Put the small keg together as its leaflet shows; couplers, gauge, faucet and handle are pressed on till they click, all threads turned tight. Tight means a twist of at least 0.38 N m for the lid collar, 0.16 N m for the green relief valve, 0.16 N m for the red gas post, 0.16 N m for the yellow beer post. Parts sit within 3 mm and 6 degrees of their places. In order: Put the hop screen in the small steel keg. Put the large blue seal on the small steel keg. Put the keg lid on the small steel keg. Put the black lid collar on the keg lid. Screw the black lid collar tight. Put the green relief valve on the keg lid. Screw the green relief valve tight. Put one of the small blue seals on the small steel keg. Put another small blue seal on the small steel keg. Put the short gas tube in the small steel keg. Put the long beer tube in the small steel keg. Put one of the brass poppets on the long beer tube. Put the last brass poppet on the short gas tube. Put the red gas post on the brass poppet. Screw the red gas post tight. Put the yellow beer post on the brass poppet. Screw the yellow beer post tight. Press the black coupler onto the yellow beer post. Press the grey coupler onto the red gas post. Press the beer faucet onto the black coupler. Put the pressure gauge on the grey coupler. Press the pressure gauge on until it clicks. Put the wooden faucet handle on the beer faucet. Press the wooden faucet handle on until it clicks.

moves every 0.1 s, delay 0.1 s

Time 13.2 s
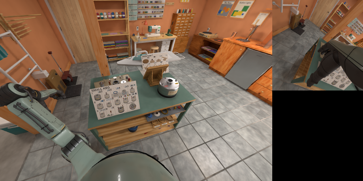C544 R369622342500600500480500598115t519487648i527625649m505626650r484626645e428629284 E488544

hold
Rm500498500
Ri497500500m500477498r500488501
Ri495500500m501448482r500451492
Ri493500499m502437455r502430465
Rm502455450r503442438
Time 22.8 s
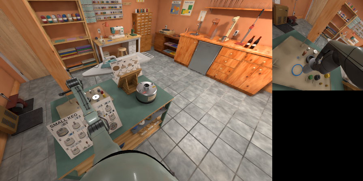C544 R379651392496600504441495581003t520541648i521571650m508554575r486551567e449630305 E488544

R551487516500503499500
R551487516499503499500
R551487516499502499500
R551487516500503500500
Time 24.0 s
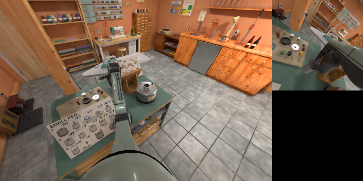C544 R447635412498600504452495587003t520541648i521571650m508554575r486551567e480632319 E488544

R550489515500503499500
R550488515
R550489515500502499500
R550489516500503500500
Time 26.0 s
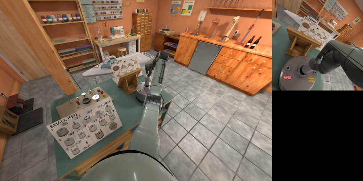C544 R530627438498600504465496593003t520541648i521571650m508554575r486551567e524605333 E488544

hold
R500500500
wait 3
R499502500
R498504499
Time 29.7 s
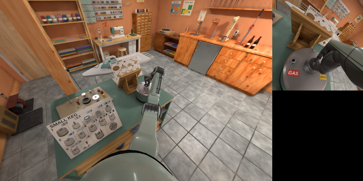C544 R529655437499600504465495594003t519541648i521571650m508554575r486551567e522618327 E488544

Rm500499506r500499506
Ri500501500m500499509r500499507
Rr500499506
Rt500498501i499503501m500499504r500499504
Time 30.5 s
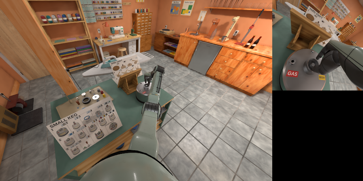C544 R529654437499600504465496594027t519525651i519590653m508552588r487549579e522617328 E488544

hold
hold
hold
hold
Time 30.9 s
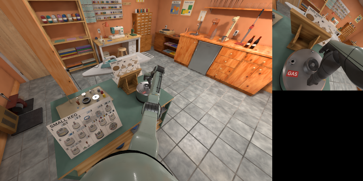C544 R529654437499600504465496594081t520488648i519625648m508553589r487549579e522617328 E488544

R507497487500505500500t500506501i500499500
R514495473500509500500t500510501i500495501
R519495466500511500500t500512501i500492501
R521494463499513500500t500511500i500491501
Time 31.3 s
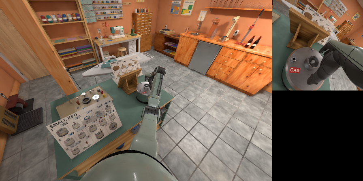C544 R532653432499600505471495596075t520493648i519623649m508553589r487549579e523624323 E488544

R522494461499514500500t500511500i500491500
R525494457499515500500t500510499i500490500
R527494454499516500500t500510495i500490500
R527493452499516500500t501511488i500490497
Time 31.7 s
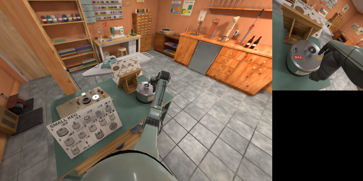C544 R542650414500600505492495600055t520508648i520610650m508553589r487549579e524637312 E488544

R527494452499516500500t502511482i500490491
R527495452499516500500t501506487i501490486
R527495452499516500500t501506493i502491485
R527495452499517500500t500507498i502491490
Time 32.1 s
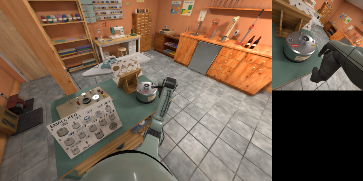C544 R554647393501600506517494598033t522522631i520595640m508553589r487549579e525647300 E488544

R527496452498517500500t501510499i502491496
R527497452498516500500i501490499
R526497455499516500500i501490500
R522498461499514500500t500502500i501495500
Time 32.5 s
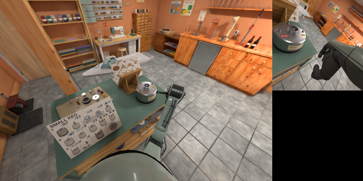C544 R566645372502600505541494591017t522531629i523582631m508553589r487549579e527653290 E488544

R517499469499511500500t500505500i501495500
R513499477499508500500t499497499i500498499
R509499485499505500500t500499498i501495498m500500498r500500498
R504500493t500499500i500499500m499500500r500499500
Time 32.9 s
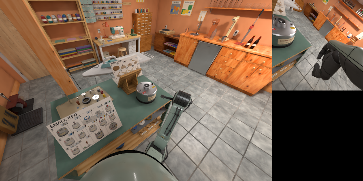C544 R574644358503600505556494582010t522535629i524575631m508553589r487549579e528655284 E488544

Rt500503501
Rt500504501r500500501
Rt500501500m500500501
B500500501
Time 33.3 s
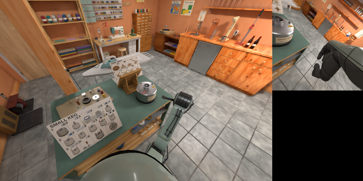C544 R575644356503600504558495581009t522535629i524574630m507553589r487548579e528656283 E488544

Rt500501500 B499500504
Rt500503499i500498499m500500499r500500499 B497500509
Rt501505498i501496498m500500496r500500496 B495500516
R500499499t500500499i500500501m500500501r500500501 B494500522
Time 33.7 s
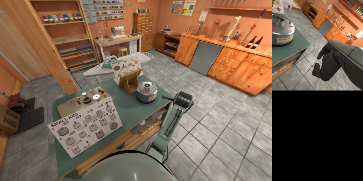C544 R575644356503600504558495581008t522537629i524574630m508553589r487549579e528655283 E488544

R500499500i500501501m500500502r500500502 B493500526
Rt499500501i499502501 B491500531
R499500500t500501501 B489500536
B488500541
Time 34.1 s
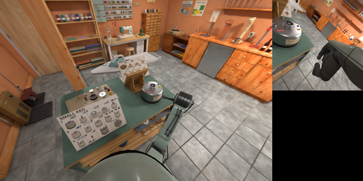C544 R575644356503600504558495581007t522538628i524574631m508552590r487549580e528655283 E488544

B487499545
B486499549
R499500501 B485499552
B484499555
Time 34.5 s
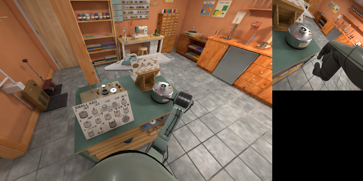C544 R575644356503600504558495581006t522539629i524574631m508552590r487549580e528655283 E488544

B483499559
B482499562
B481499564
B481499565
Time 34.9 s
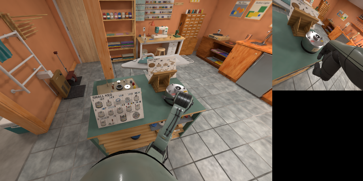C544 R574644356503600504558495581006t522539629i524574631m508552590r487549580e528655283 E488544

B480499567
B480499567
B480499568
B480499568
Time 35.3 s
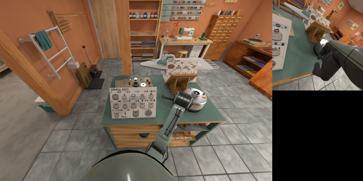C544 R574644356503600504558495581006t522539629i524574631m508552590r487549580e528655283 E488544

B480499568
B481499566
B482499565
B482498563
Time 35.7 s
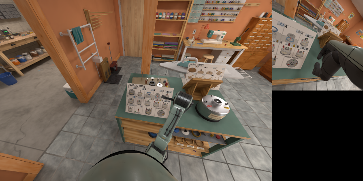C544 R574644356503600504558495581006t522539629i524574631m508552590r487549580e528655283 E488544

B482499561
B483499557
B484499554
B485499551
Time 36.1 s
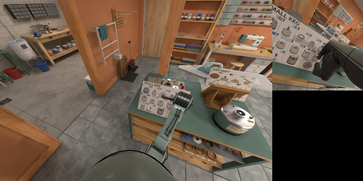C544 R575644356503600504558495581006t522539629i524574631m508552590r487549580e528655283 E488544

B486499547
B487499543
B489499538
R501500500 B490499534
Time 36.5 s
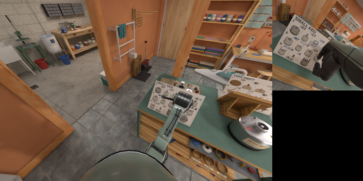C544 R574644356503600504558495581006t522539629i524574631m508552590r487549580e528655283 E488544

R501500500 B492499529
B493499524
B495499518
R501500500 B496499513
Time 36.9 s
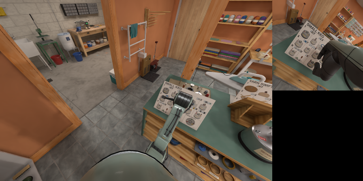C544 R575644356503600504558495581006t522539629i524574631m508552590r487549580e528655283 E488544

B498499508
hold
hold
B500500500
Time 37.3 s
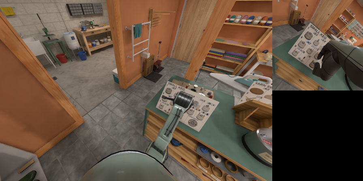C544 R575644356503600504558495581006t522539629i524574631m508552590r487549580e528655283 E488544

B503500502
B509500505
B516500511
B524500517
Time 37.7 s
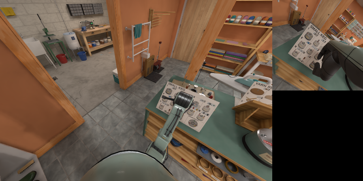C543 R575644357503600505558495581006t522539629i524574631m508552590r487549580e528655284 E488544

B532501523
B538501527
R498500502 B544502529
R499500501 B549502532
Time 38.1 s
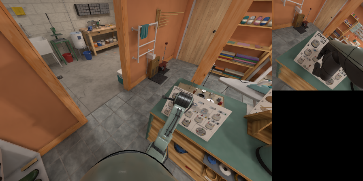C544 R575644356503600504558495581006t522539629i524574631m508552590r487549580e528655283 E488544

B554502533
B557502534
B559503536
B560503537
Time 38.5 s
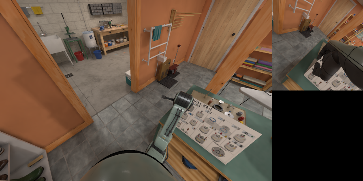C544 R575644356503600504558495581006t522539629i524574631m508552590r487549580e528655283 E488544

B561503535
B561502534
B559502533
B556502533
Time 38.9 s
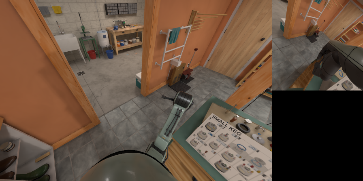C544 R575644356503600504558495581006t522539629i524574631m508552590r487549580e528655283 E488544

B552502531
B548502527
B542502524
B536501520
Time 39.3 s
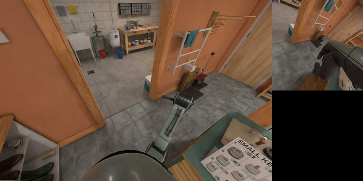C544 R575644356503600504558495581006t522539629i524574631m508552590r487549580e528655283 E488544

B530501515
R501499498 B522501512
B514501508
B507501504
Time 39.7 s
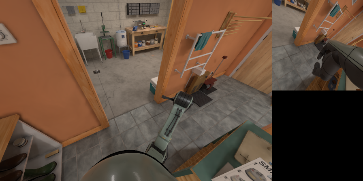C544 R575644356503600504558495581006t522539629i524574631m508552590r487549580e528655283 E488544

hold
hold
hold
hold
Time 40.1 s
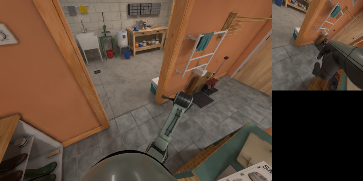C544 R575644356503600504558495581006t522539629i524574631m508552590r487549580e528655283 E488544

B500500500
B502500497
B507500492
B513500485
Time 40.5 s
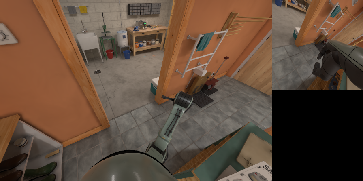C544 R575644356503600504558495581006t522539629i524574631m508552590r487549580e528655283 E488544

B520500477
B526499469
R501501501 B532499462
B537498457
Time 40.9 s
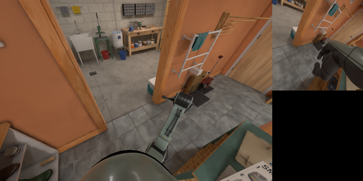C544 R575644356503600504558495581006t522539629i524574631m508552590r487549580e528655283 E488544

B542498452
B546497448
R500500501 B550497444
R501500500 B554496441
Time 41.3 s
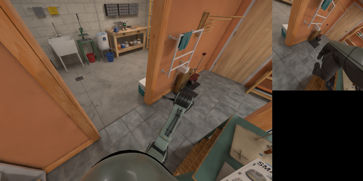C544 R575644356503600504558495581006t522539629i524574631m508552590r487549580e528655283 E488544

B556496439
B558496438
B560496436
B562496435
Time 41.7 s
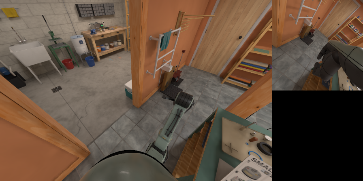C544 R575644356503600504558495581006t522539629i524574631m508552590r487549580e528655283 E488544

B562496435
B561495435
B560496436
B559496440
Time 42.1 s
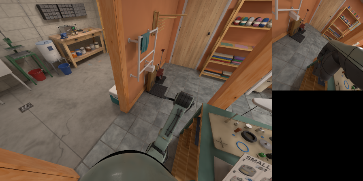C544 R576644356503600504558495581006t522539629i524574631m508552590r487549580e529655283 E489544

B557496441
B554496443
B550497448
B546497453
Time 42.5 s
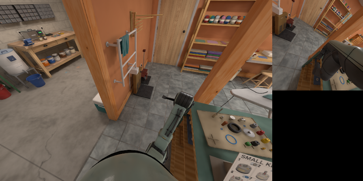C544 R575644356503600504558495581006t522539629i524574631m508552590r487549580e529655283 E488544

B541497457
B536498462
B531498469
R499499499 B526498474
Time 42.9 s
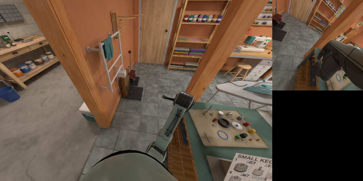C544 R575644356503600504558495581006t522539629i524574631m508552590r487549580e528655283 E488544

B520499481
B513499489
R499500500 B507499493
R499499499
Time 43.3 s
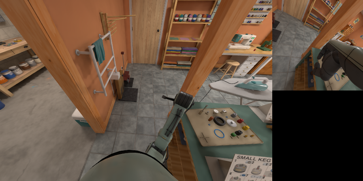C544 R575644356503600504558495581006t522539629i524574631m508552590r487549580e528655283 E488544

hold
hold
hold
hold
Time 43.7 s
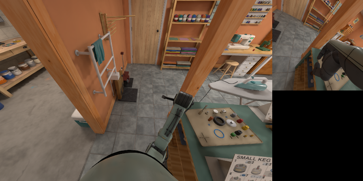C544 R575644356503600504558495581006t522539629i524574631m508552590r487549580e528655283 E488544

hold
R500500500
hold
hold
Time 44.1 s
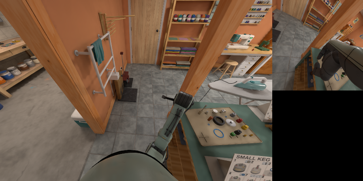C544 R575644356503600504558495581006t522539629i524574631m508552590r487549580e528655283 E488544

R513507496500505500500 B500500500
R528514492500509500500
R537519489500512500500
R542521488500515500500
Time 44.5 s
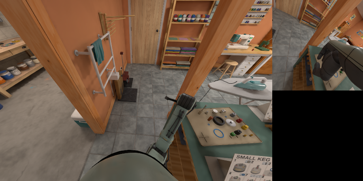C544 R583648354503600504565495576006t522539629i524574631m508552590r487549580e529656281 E488544

R544522488500515500500
R544522488500515499500
R544523487500516499500
R545523487500516499500
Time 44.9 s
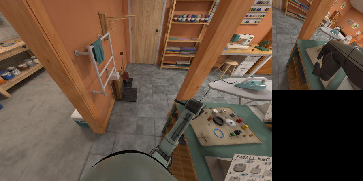C544 R603658348503600503581496558006t522539629i524574631m508553590r487549580e532656278 E488544

R545523487500516499500
R545522487500516499500
R544522488500515498500
R544523488500515498500
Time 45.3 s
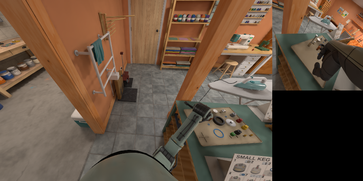C544 R623668343503600502593496537006t522539629i524574631m508553590r487549580e537654277 E488544

R544523488500516499500
R544523488500516499500
R544524488500516498500
R543524488500515498500
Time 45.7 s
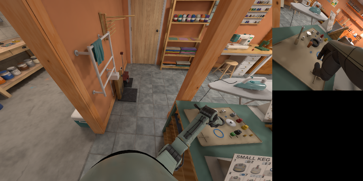C544 R643679337504600500599496514006t522539629i524574631m508553590r487549580e545650278 E488544

R540524489500514499500
R537523490500514499500
R533522491500513498500
R527520493500511498500
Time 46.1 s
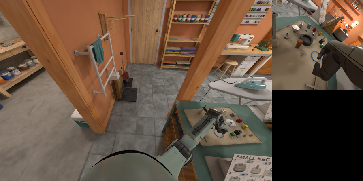C544 R660690332504600499600496492006t522539629i524574631m508553590r487549580e555642282 E488544

R518518495500508499500
R510515498500505499500
R504510499
R501503500500501499500
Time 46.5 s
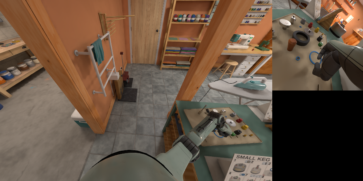C544 R667698330505600499598495482006t522539629i524574631m508553590r487549580e562634285 E488544

hold
hold
hold
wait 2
R500507500
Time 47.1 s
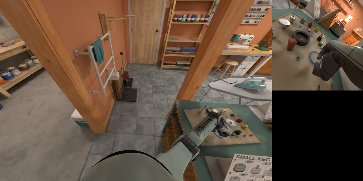C544 R668698330505600499598495481006t522539629i524574631m508553590r487549580e562633285 E488544

R500514500
R500514499
R500510500501500500500
R500506500
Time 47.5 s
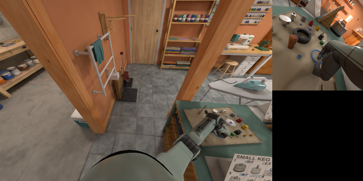C544 R668702330505600499598495481006t522539629i524574631m508553590r487549580e563633285 E488544

hold
hold
Rt500501500i500498500
Rt500504500i501495500
hold
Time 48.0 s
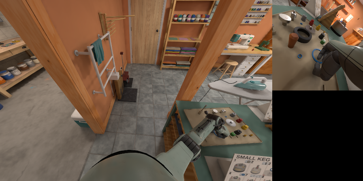C544 R668704330505600500598495481005t522539629i524574631m508553590r487549580e563632285 E488544

Rt500504500i501495500
Rt500503500i500495500
Rt500503500i500495500
Rt500503500i501495500
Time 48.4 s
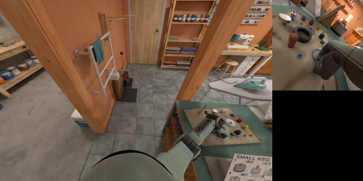C544 R668704330505600500598495481000t522543629i525568631m508553590r487549580e563632285 E488544

Rt500504500
Rt500501500i500499500
Rt500501499i500498499m500500499r500500499
Rt500503498i500496498m500500496r500500496
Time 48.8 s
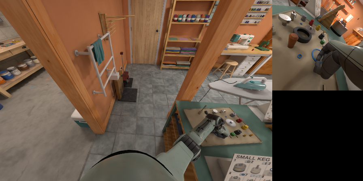C544 R668704330505600500598495481000t522545629i525565631m508553590r487549580e564632285 E488544

hold
Ri501496498m500500496r500500496
Rm500500496r500500497
R500498500m500500496r500500497
